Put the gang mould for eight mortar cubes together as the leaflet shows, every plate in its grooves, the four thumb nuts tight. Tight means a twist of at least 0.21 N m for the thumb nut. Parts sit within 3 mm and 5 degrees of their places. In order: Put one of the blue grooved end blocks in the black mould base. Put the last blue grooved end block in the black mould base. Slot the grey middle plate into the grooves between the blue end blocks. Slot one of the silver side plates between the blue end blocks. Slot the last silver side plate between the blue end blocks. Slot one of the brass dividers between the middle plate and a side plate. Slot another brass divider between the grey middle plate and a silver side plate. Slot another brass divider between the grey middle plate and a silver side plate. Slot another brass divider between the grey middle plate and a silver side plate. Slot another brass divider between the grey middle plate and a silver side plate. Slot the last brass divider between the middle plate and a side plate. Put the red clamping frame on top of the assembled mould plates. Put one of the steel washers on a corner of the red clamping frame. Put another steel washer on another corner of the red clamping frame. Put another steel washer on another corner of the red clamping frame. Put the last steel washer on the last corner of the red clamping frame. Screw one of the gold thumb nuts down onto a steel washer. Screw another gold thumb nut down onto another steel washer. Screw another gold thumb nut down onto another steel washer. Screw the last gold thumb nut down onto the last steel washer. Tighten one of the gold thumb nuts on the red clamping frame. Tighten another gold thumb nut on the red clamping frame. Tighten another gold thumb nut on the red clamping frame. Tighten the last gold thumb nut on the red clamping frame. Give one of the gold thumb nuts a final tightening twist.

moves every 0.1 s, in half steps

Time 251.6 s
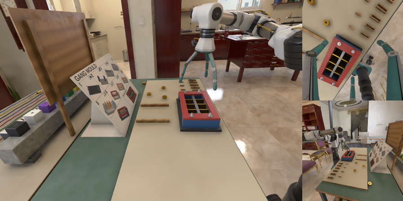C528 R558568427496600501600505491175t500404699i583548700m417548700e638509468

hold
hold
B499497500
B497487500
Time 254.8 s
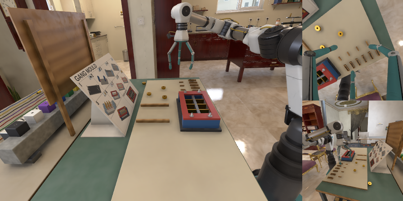C528 R539562479498600500590502544117t500438700i557533700m443533700e621517510

R429496533502452501500t500512500i490495500m509495500
R429496533502452501500t500512500i490494500m509494500
R429496533502452501500t500512500i490494500m509494500
R429496533504452500500t500512500i490494500m509494500
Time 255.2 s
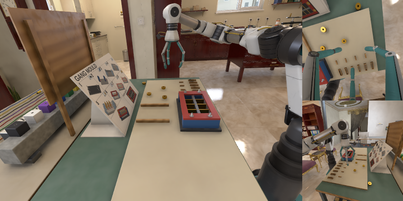C528 R527562486498600499574502567087t500454700i544526700m454526700e609522509

R429496533504452500500t500512500i490494500m510494500
R429498533503452499500t500512500i490494500m510494500
R429496533502452501500t500512500i490494500m511494500e437518478
R429496533502452501500t500511500i489494500m511494500e438506476
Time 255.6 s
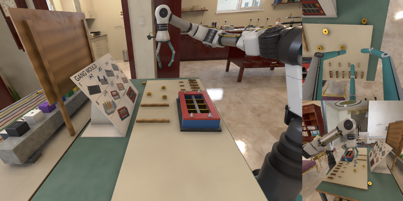C528 R514562492498600499552501585056t500470700i531518700m468518700e597527505

R429496533502452501500t500506500i489494500m511494500e439496475
R429498533503452499500t500502499i497498499m503498499e436494471
R429500533503452499500t500508498i492495497m509495497
R430504532503452502500t500501500i497498500m504498500
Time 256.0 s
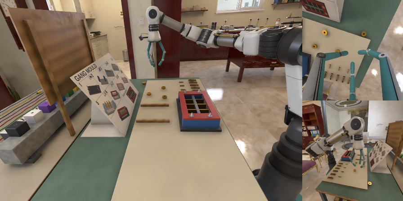C528 R502562498499600499527501596035t500479698i522512698m478513698e586526501

R431510533503450502500t500503499i494497499m506497499
R434516532502450501500t500497501i501501501m499501501
R437528531502452501500m500500501
R440538529502452501500i502501501
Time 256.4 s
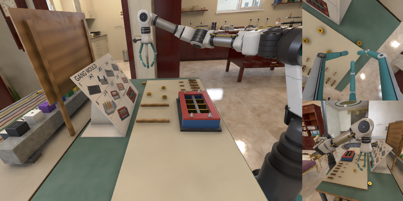C528 R490566504500600499498501600036t500476699i521512699m479512700e575525495

R448548524502452501500
R457556519502452501500
R469562515502454501500
R481564510502456501500
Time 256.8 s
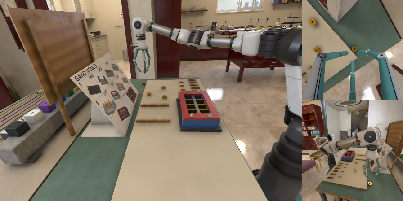C528 R483576508500600499471501596036t500476699i521513699m479512700e569526490

R490556506502464501500
R497546501502474501500
R501528498502486501500
hold
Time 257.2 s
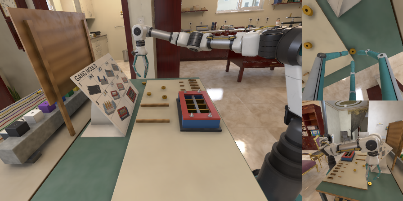C528 R481584508500600500457500590036t500476699i521513699m479512700e568529490

R504502497500498500500
hold
hold
hold
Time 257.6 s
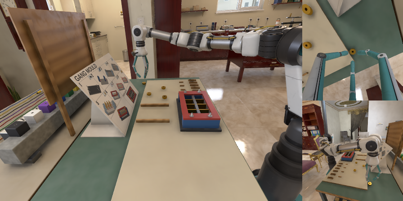C528 R481584508500600500457500590036t500476699i521513699m479512700e568529489

R504512497
R504528497
R504540497
R503538499
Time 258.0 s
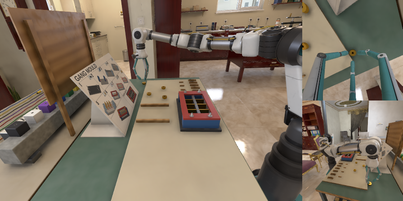C528 R481589508500600500457500590036t500476699i521513699m479512700e569531490

R503524499
hold
R504500497
hold
hold
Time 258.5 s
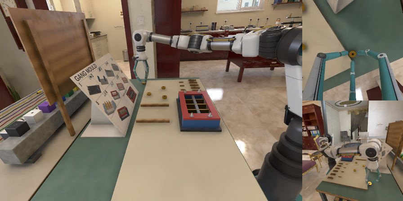C528 R481592508500600500457500590036t500476699i521513699m479512700e569532490

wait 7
R504494497
hold
hold
hold
hold
R500508500
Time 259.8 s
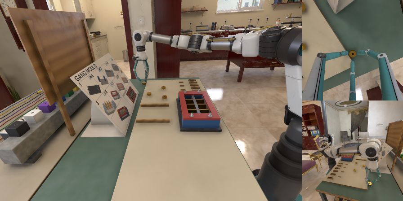C528 R481591508500600500457500590036t500476699i521513699m479512700e569532490

R498518499501498503500
R497526498
R499524497
R501516498500500500500
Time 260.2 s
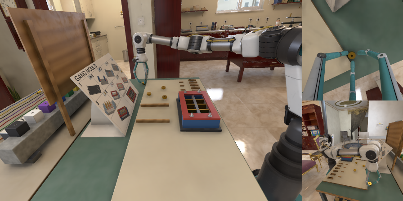C528 R481595509499600500456499590036t500476699i521513699m479512700e569533490

hold
R504500497
hold
hold
R507498495t500505500i496497500m506497500
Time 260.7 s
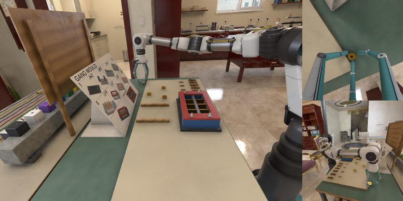C528 R481597509500600500456500590036t500476699i521513699m479512700e569534490

R510498494500502500500t500511500i491495500m510494500
Rt500512500i490494500m511493499
Rt500499500i490495500m500499499
Rt500507497i491494496m510493495
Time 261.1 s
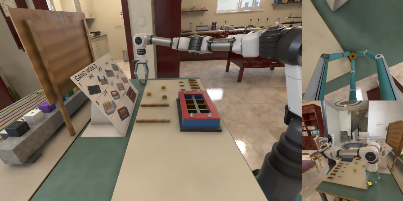C528 R481597508500600500457500590024t500482701i515509701m485510701e570534490

Rt500515494i483489492m521487491
R504498497t500517494i486491492m520489492
Rm518489493
Ri485490493m517488493
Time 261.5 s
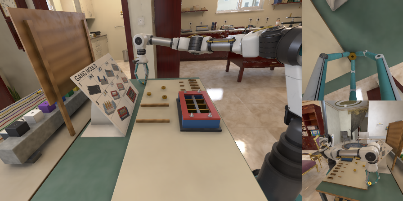C528 R481597508500600500457500590021t500483699i515509699m487510699e570534490

hold
R504488497500498500500t500514495m516487493
R504474497
R505450496500492500500
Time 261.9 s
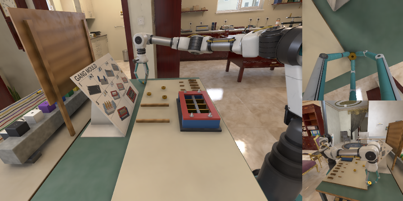C528 R482596508500600500456500590021t500483699i514509699m487509699e570534490

R505424491500482500500
R510404478500470500500
R518394460500462500500
R529402436500456500500m516486493
